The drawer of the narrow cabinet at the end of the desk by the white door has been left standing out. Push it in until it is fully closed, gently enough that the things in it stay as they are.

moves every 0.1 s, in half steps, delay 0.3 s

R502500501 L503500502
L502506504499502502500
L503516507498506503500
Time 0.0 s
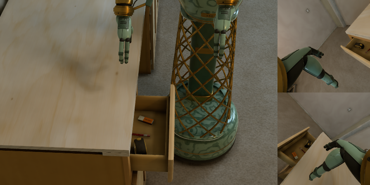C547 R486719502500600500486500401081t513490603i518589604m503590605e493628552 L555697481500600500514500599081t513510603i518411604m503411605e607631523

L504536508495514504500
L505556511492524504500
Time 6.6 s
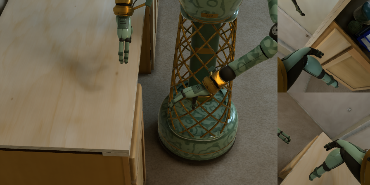C547 R486719502500600500486500401081t513490603i518589604m503590605e493628552 L532773487464593488588538529081t513510603i518411604m503410605e608704501

done
